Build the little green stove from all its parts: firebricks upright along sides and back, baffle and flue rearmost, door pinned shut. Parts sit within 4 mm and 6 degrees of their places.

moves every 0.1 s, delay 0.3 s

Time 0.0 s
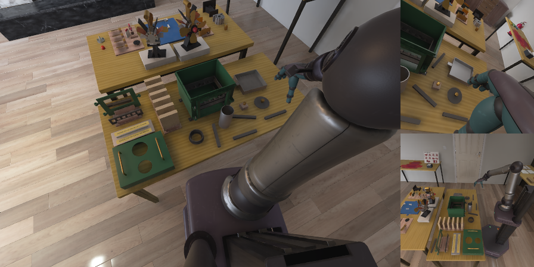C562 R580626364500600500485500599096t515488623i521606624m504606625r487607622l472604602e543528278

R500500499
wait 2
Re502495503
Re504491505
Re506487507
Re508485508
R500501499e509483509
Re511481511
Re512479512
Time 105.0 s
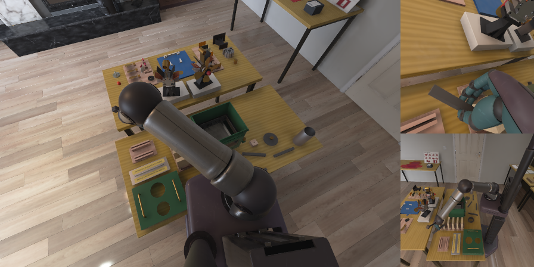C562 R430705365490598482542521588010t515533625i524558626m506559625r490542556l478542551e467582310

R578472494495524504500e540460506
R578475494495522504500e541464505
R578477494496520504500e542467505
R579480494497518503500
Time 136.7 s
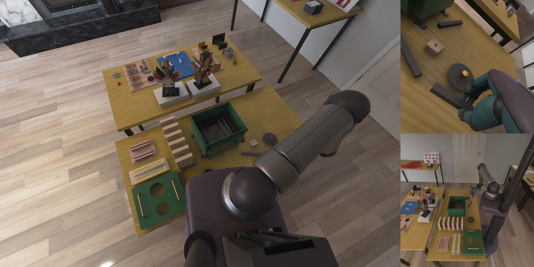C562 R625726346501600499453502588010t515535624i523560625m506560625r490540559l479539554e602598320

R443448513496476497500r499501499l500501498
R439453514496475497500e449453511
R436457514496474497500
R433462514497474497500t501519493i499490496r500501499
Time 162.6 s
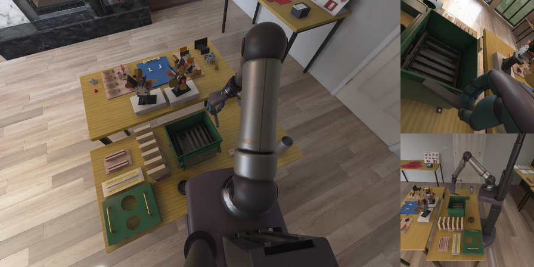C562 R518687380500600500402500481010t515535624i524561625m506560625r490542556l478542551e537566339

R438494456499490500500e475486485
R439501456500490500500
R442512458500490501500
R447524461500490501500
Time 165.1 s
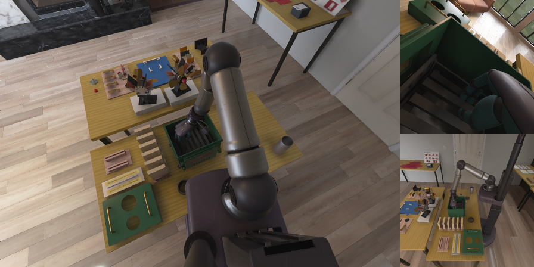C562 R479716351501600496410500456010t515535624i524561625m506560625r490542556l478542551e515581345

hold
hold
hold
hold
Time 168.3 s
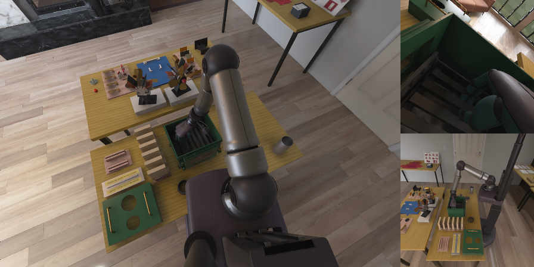C562 R479718351502600496410499456011t515534624i523561625m506560625r490543556l478542551e515583346

R498474498t500498500i500498500
R496462497t500498500i500499500r500498503l500499504e500468485
R497449497r500498506l500499503e501458478
R498439498500501500500i501501500r500499504l501498505e503451471
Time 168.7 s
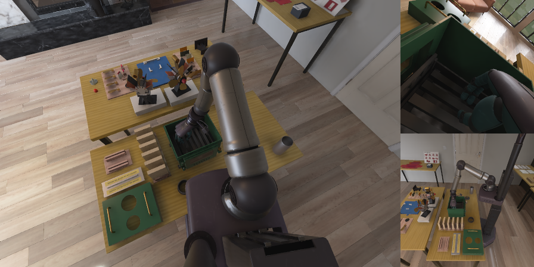C562 R479716351502600496410500456017t515531624i523564625m506564625r490543556l478542551e515582345

R498438499500508501500r500500502l500500503
R497443500500516503500r500500502l500500503
R492456502499526506500l500500503
R487468504499533509500r500500502l501500502
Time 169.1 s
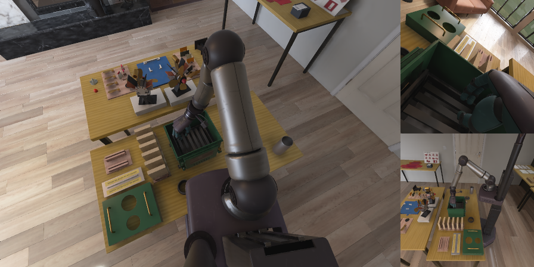C562 R477700351502600496410500456019t515530624i523563625m506564625r490541561l478540555e515570339

R481479505499537512500r500500502
R477486506500539514500r500500502l501500501
R475491506501537514500r500500502e539505509
R475494506502535514500l500499501
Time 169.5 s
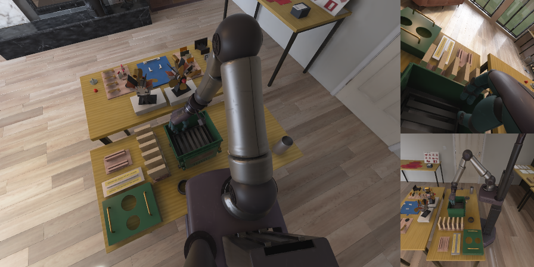C562 R473686352492600496401492487019t515530624i524564625m506564625r490541563l478540558e522556331

R474497505503532512500r500499501
R471500506504532510500r500499501
R468502507505532509500
R461505510505534507500
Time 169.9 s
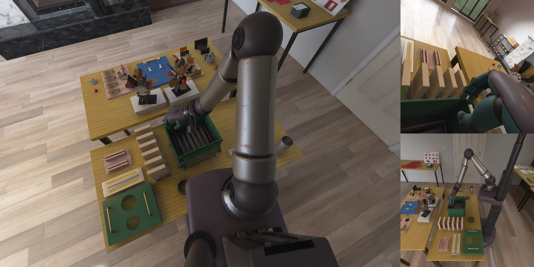C562 R464683354477597503406477524019t515530624i524564625m506564625r490541565l478539559e531558333

R455508513505536504500
R447512516503537500500
R441517517500537496500e412517472
R438521517495534492500e417518467
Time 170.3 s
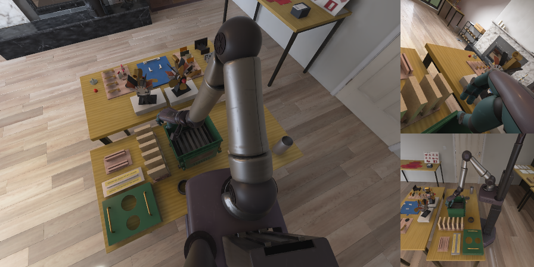C562 R454684357471595514419468550019t515530624i524564625m506564625r490540566l478539560e521560334

R439524516490528490500e425520464
R444525514486522490500
R452525511486515492500
R460525508486510493500
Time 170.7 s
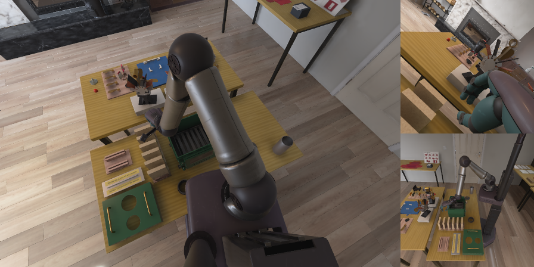C562 R437690363483596522442472577019t515530624i524564625m506564625r490540566l478539560e496565327

R467525507488507494500e461529479
R474525506490505496500e475530493
R481524504493503498500e487529505
R490519502
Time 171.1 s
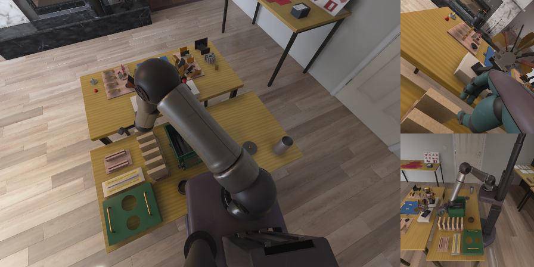C562 R423699366497600509455491589019t515530624i524564625m506564625r490540566l478539560e478572317

R496511500
hold
hold
R501500500500500500500
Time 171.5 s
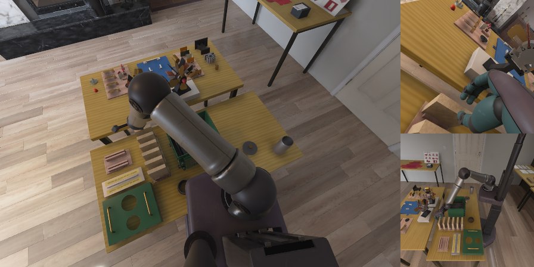C562 R417706367500600501457499590019t515530624i524564625m506564625r490540566l478539560e472580315

hold
hold
R502499499
Rt500496500i500504500m500504500
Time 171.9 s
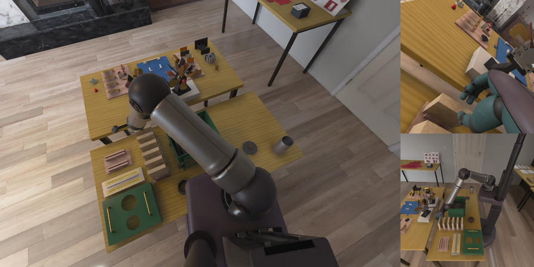C562 R417707367500600501457499590019t515530624i524564625m506564625r490540566l478539560e471581316

R502504499
R502510499
R502516499
R501517499
R501513499
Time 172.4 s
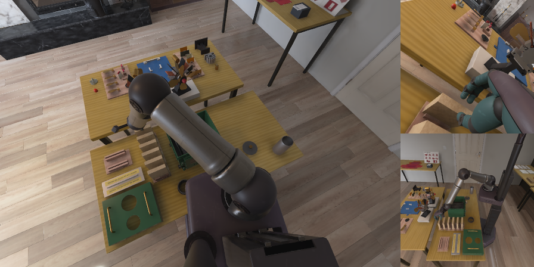C562 R417707368500600501457499590024t515527624i524567625m506567625r490540566l478539560e471581316

hold
R501502499500501500500
hold
hold
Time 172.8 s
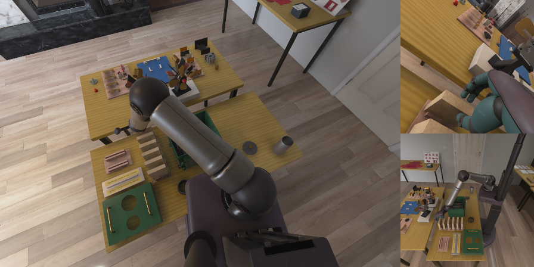C562 R417713367500600501457499590027t515526624i524568625m506568625r490540566l478539560e470586317

hold
Rt500504500i500498500m500497500
Rt500506500i500497500m500496500
Ri500497500m500496500
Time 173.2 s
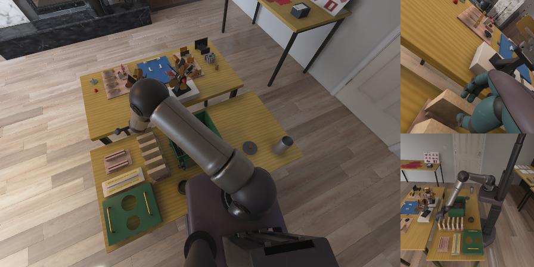C562 R417713367500600501458499591027t515526624i524568625m506568625r490540566l478539560e470586317

Rt500504500i500497500m500496500
Rt500504500i500496500m500496500
Rt500499500m500501500
Ri500496501m500501500
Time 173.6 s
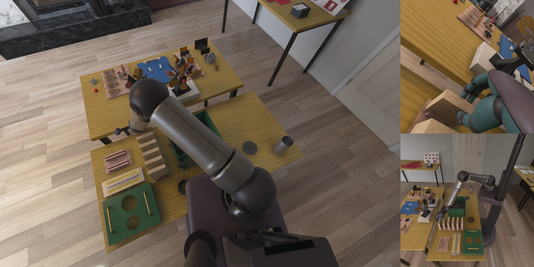C562 R417713367500600501458499591019t515531624i524565625m506564625r490540566l478539560e470586317

Rt501508498i499499500m500497499
Rt502516495i499496498m499492497r500500497l501500498
Rt502523492i498493496m499490496
Rt502520493i499491497r500500497l501501497
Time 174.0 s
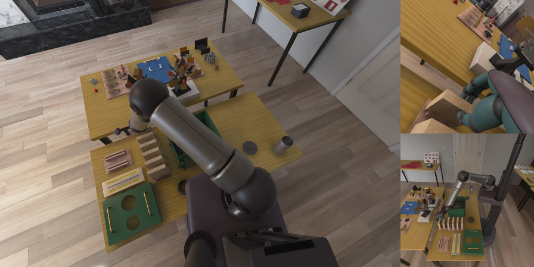C562 R417713367500600501458499591018t515530625i524562626m507564625r490540566l478539560e470586317

R501493499m500490496r500500497
R502486499r500500497l501500498
R501479499r500500497l500500498
R501473499
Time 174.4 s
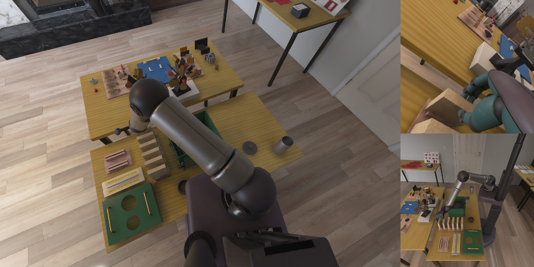C562 R417713367500600501458499591014t515533624i523563625m506562625r490540563l479539557e470586317

R502463499r500501497l500500498
R503454499500502500500
R505442499500504500500r500501498l500501498
R508433498499508500500
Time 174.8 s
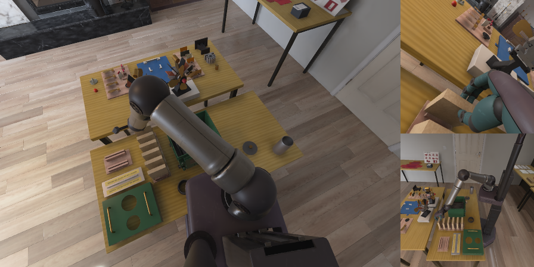C562 R417709367500600501458499591014t515533624i524562625m507562625r490540560l479540555e471582316

R514428496499511500500
R521426495499514500500r500501499l500501499e534451488
R530430493500516500500
R537433492500518500500
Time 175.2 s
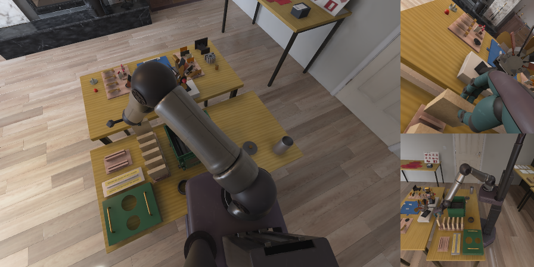C562 R418693367500600501461499592014t515533624i524562625m507562625r490541558l478541552e478571315

R545439491500521499500r499501499l500500499
R552444491500523499500
R559451490499525500500
R564458489500526500500
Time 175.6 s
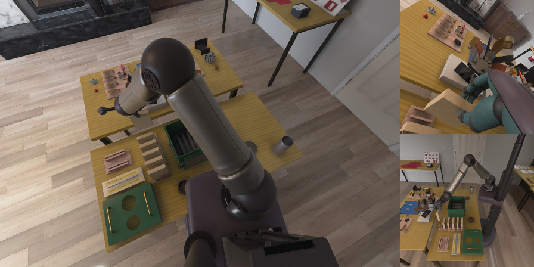C562 R425672366500600501477499597014t515533624i524562625m507562625r490542557l478542552e488555310

R568466488500527500500
R570472487500528499500e529476473
R573479487500529499500e527480475
R575485487500529500500e525483477
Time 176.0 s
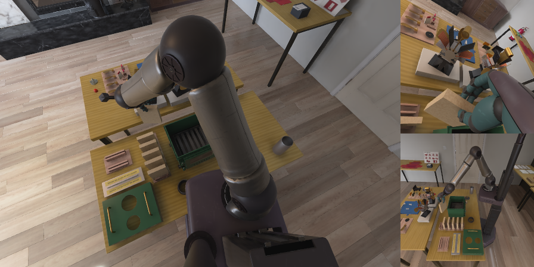C562 R442656364500600500502500600014t515533624i524562625m507562625r490542556l478541551e500543303

R576491487500530500500e523486480
R577496487500530500500
R576502487500530500500
R576507487500530500500
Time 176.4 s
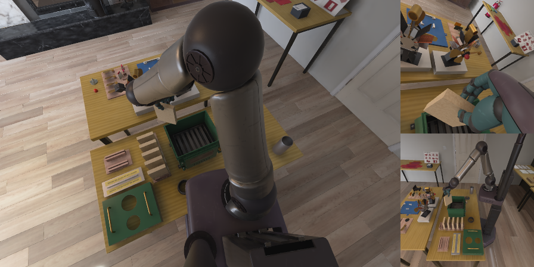C562 R463649360500600500531500595014t515533624i524562625m507562625r490542556l478541551e510536295

R574513487499531500500
R573518487499531499500
R566527488500532499500
R558537490500533499500
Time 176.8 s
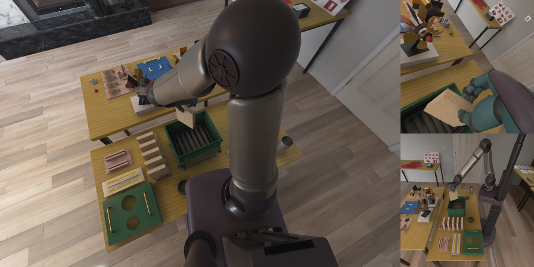C562 R489650356500600500563500578014t515533624i524562625m507562625r490542556l478541551e517532290

R542548492500526500500e476521536
R525556495500517500500
R512553497
R504544498
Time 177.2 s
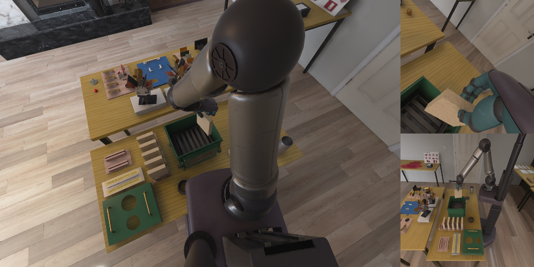C562 R507657354500600500583500555014t515533624i524562625m507562625r490542556l478541551e516534294

R502528498
hold
hold
hold
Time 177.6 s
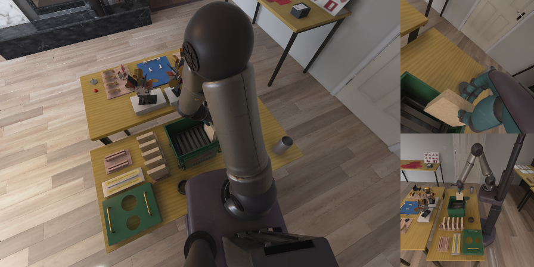C562 R513675352500600500590500543014t515533624i524562625m507562625r490542556l478541551e505543307

Rt501518494i498491497r500501500
hold
hold
R505499498500500499500
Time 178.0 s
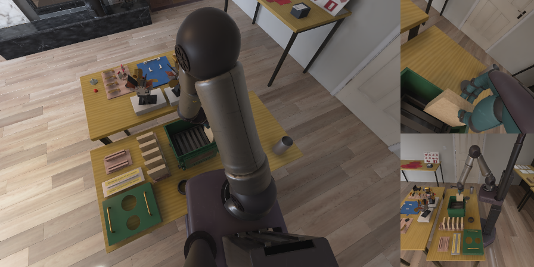C562 R513678352500600500591500542014t515533624i524562625m507562625r490542556l478541551e504544308

R511499496
R515501497500501498500
R517504500
R514507503
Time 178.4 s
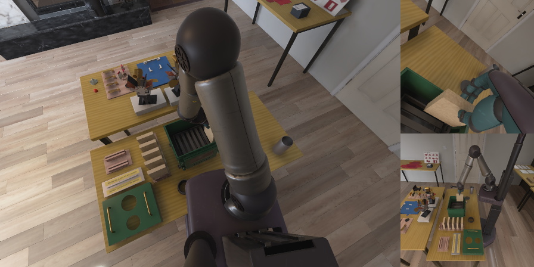C562 R514678352500600500591500543014t515533624i524562625m507562625r490543556l478541551e504544308

R512510504
R508512503
R505514501
R503515500
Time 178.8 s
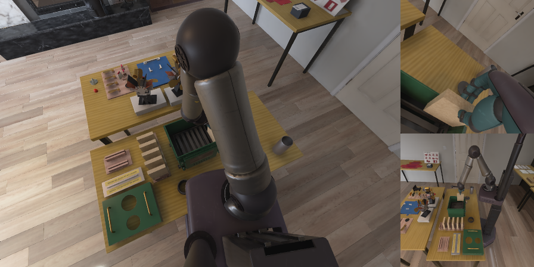C562 R518679352502600500591498542014t515533624i524562625m507562625r490543556l478541551e504545310

R502515499
R501515499e485514508
R501515499e485515508
R501516499e486515508
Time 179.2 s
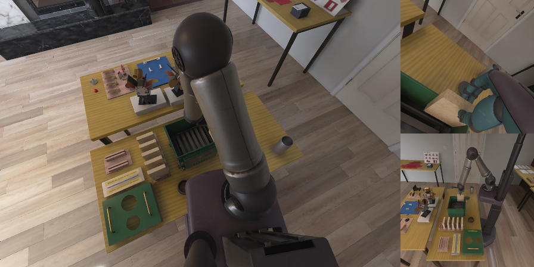C562 R520684353502600500591498542014t515533624i524562625m507562625r490543556l478541551e502548313

R501515499
R502511499
R502506499
hold
